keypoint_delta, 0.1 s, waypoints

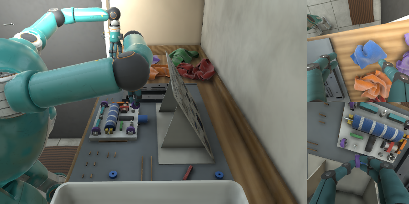R -71 472 857, 0 100 -2, -36 1 93, 7, tips 0 -13 145, 12 12 146, -12 11 147. L -210 472 1386, 0 100 0, 21 0 98, 99, tips 0 59 146, 12 -58 146, -12 -58 147. Base. Camera 606, 0 49 87, 100 0 0

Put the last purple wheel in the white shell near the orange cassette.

R489510610494500506510500494t500508497i500493497m500493497 L499500500502500505500499496t500500500i500500501m500500500 B500500500
